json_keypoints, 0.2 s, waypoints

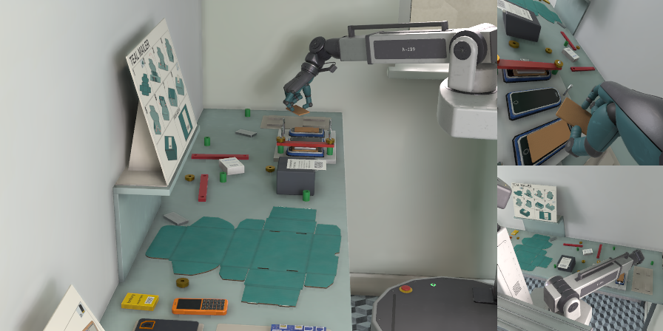R 602 -188 99, -5 4 -100, 74 67 0, 15, tips 17 22 105, 17 73 106, 7 32 70, -8 29 64, -17 31 57. Base. Camera 271 2451 941, 17 -91 -37, -98 -19 0
{"arm": {"points": [607.1, -192.9, 218.8, 588.6, -199.3, 99.2, 614.7, -175.8, 99.0], "thumb": [16.9, 22.4, 104.9], "index": [17.0, 73.2, 105.9], "middle": [6.9, 31.8, 70.1], "ring": [-7.8, 28.7, 64.5], "little": [-17.0, 31.0, 56.7]}, "base": [0.0, 0.0, 0.000]}

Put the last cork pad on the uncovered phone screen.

{"arm": {"points": [595.5, -162.3, 214.0, 582.1, -166.5, 94.4, 592.4, -149.1, 94.3], "thumb": [16.9, 29.4, 102.8], "index": [18.2, 65.4, 103.0], "middle": [6.9, 31.8, 70.0], "ring": [-8.0, 28.7, 63.1], "little": [-16.5, 31.0, 57.3]}}
